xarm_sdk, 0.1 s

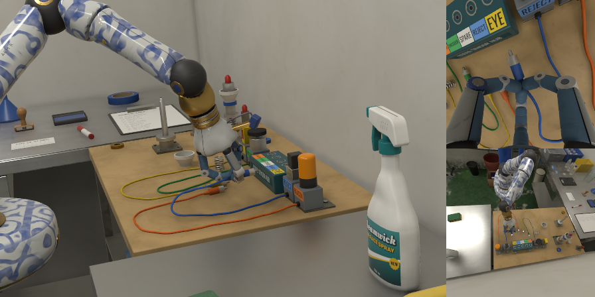R 601 62 50, 31 19 -93, -64 -68 -36, 0, tips 0 -7 130, 11 5 132, -4 3 130. Base. Camera 353 -1364 535, 16 95 -28, 98 -19 -9
arm.set_servo_cartesian([601.2, 61.8, 49.9, -159.0, -5.2, -45.2])
arm.set_gripper_position(0)
arm.move_thumb(0.0, -7.2, 129.9)
arm.move_index(10.8, 5.2, 131.6)
arm.move_middle(-3.6, 3.3, 129.6)
base.move(0.0, 0.0, 0.0)

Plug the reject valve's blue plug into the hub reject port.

arm.set_servo_cartesian([602.4, 63.3, 63.0, -158.6, -13.7, -31.8])
arm.set_gripper_position(47)
arm.move_thumb(0.0, 6.6, 118.8)
arm.move_index(-13.2, -7.8, 110.4)
arm.move_middle(13.0, -6.9, 111.5)
base.move(0.0, -0.1, 0.0)
